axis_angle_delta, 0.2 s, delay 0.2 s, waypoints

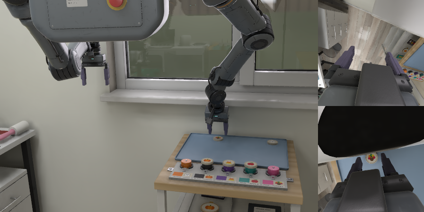R 582 -307 48, 41 -7 -91, -17 -99 0, 58. L 600 229 265, 0 0 -100, 0 -100 0, 94. Base. Camera -943 -260 586, 95 13 -27, 12 -99 -4

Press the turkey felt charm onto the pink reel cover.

right position: 0.8 -0.1 -0.7; rotation: -0.60 -0.77 -0.20 0.1
left position: -0.1 0.0 -0.1; rotation: -0.51 0.86 0.01 0.1
base: 0.0 0.0 0.0
